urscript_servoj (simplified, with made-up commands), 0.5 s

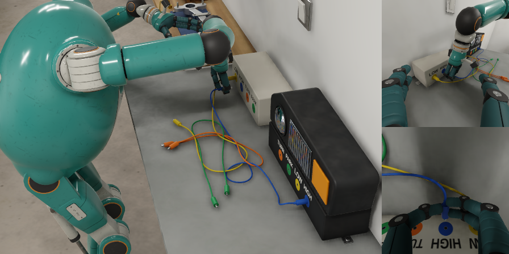R joints 111 29 -90 89 88 -73 -9, 487 47 38, 13 1 -99, -6 100 0, 5, tips 0 -12 129, 12 8 129, -12 11 131. L joints 6 45 18 140 -97 48 -113, 411 195 177, 64 -74 -22, -76 -65 -2, 126, tips 0 75 145, 12 -74 147, -12 -74 147. Torso joints 437. Base. Camera 42 -1700 1097, 15 82 -55, 98 -21 -4
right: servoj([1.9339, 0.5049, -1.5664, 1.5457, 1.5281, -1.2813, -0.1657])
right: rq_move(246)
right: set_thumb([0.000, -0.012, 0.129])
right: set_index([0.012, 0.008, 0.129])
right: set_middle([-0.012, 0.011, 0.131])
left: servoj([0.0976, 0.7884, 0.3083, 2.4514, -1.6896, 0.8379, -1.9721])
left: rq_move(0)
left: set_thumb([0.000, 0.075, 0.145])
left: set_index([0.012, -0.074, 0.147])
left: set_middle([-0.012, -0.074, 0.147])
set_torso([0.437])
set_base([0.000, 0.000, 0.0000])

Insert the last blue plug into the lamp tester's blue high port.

right: servoj([1.9259, 0.4926, -1.5678, 1.5094, 1.5246, -1.2759, -0.1848])
right: rq_move(255)
right: set_thumb([0.000, 0.010, 0.110])
right: set_index([0.012, -0.010, 0.117])
right: set_middle([-0.012, -0.010, 0.116])
left: servoj([0.0969, 0.7878, 0.3079, 2.4507, -1.6891, 0.8377, -1.9733])
